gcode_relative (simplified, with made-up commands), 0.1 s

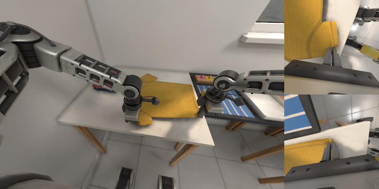R 435 -229 35, 0 0 -100, -100 -1 0, 5. L 346 84 37, 1 0 -100, -100 -1 -1, 5. Base. Camera 120 14 441, 70 12 -70, 17 -99 0

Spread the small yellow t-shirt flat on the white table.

T1 G91 G1 X-6.0 Y-0.5 Z0.0 A0.0 B0.0 C0.0 S5.8
T2 G91 G1 X-6.2 Y0.1 Z1.0 A0.0 B0.0 C0.0 S6.6
